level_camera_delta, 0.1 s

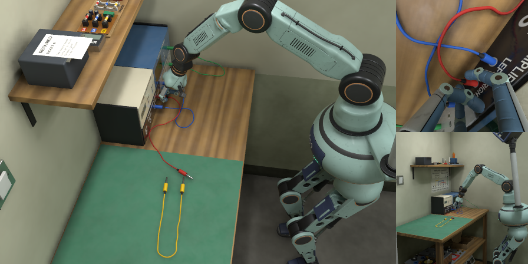R -150 1177 1216, -35 94 6, -92 -35 16, 27, tips 0 28 101, 18 4 140, -18 4 141. Base. Camera 1211, -2 75 66, 100 2 0

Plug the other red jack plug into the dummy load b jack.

R500500500500500500519t500501501i512511505m488511505 B500500500
